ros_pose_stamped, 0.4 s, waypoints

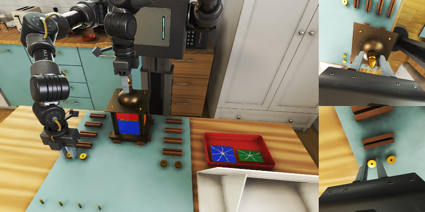R 645 -184 30, 0 0 -100, -9 100 0, 24. L 459 5 240, 0 0 -100, -100 -9 0, 46. Base. Camera 1005 224 610, -77 -14 -63, -19 98 1
right_pose: {position: {x: 0.6448, y: -0.1837, z: 0.0299}, orientation: {x: 0.047, y: -0.999, z: 0.001, w: 0.001}}
right_gripper: {position: 0.0238}
left_pose: {position: {x: 0.4593, y: 0.0048, z: 0.2400}, orientation: {x: 0.739, y: -0.673, z: 0.000, w: 0.002}}
left_gripper: {position: 0.0459}
base: {forward: 0.0000, left: 0.0000, turn_left: 0.000}

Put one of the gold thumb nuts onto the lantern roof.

right_pose: {position: {x: 0.6449, y: -0.1839, z: 0.0497}, orientation: {x: 0.047, y: -0.999, z: 0.001, w: 0.000}}
right_gripper: {position: 0.0000}
left_pose: {position: {x: 0.4584, y: 0.0066, z: 0.2558}, orientation: {x: 0.739, y: -0.674, z: -0.001, w: 0.002}}
